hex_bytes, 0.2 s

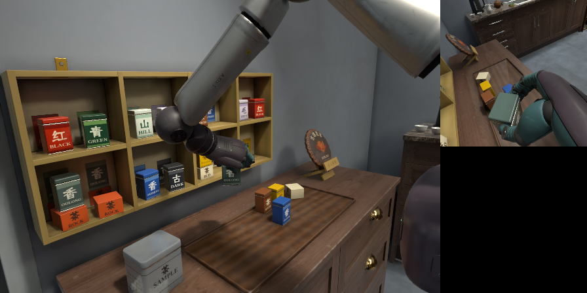R 22 202 682, 2 68 73, 100 0 -2, 47, tips 15 15 124, 23 77 125, 6 78 125, -10 42 56, -22 42 51. Base. Camera 1241, -1 22 97, 100 4 0

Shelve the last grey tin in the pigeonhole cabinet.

76D55B6DF8F27F1710A8E800800800800800800800800800800800800800800800800800800
